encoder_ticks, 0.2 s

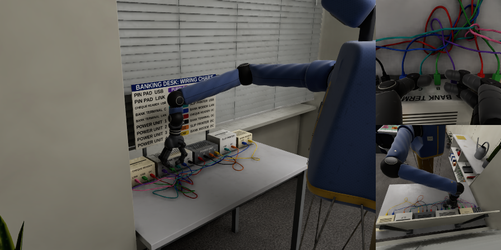R joints 87 32 -101 88 -73 -5 83, 849 -164 59, 8 3 -100, 45 89 6, 24, tips 0 -24 159, 15 22 160, -15 23 160. Torso joints 746. Camera 118 1081 721, 44 -85 -29, -89 -45 -2
3038,2412,895,3052,1217,1989,2992,24,0,-24,159,15,22,160,-15,23,160,746

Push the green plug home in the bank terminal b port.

3031,2414,894,3055,1221,1983,2993,25,0,-25,159,15,22,160,-15,22,160,746
